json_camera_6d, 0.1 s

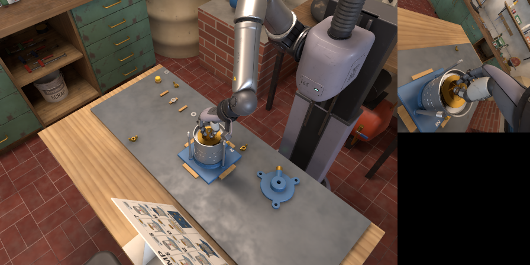R 32 1 940, 3 62 78, -84 -40 36, 10, tips 16 31 103, 20 49 104, 6 58 106, -9 36 47. Base. Camera 1755, -3 -62 -78
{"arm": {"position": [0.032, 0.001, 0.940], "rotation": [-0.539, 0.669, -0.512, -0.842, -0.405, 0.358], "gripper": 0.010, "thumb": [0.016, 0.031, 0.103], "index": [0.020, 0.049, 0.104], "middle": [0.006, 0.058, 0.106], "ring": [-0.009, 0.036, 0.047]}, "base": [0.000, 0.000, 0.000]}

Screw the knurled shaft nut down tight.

{"arm": {"position": [0.032, 0.003, 0.939], "rotation": [-0.538, 0.673, -0.509, -0.842, -0.402, 0.358], "gripper": 0.000, "thumb": [0.012, 0.034, 0.102], "index": [0.020, 0.050, 0.104], "middle": [0.005, 0.048, 0.102], "ring": [-0.009, 0.036, 0.047]}, "base": [0.000, 0.000, 0.000]}
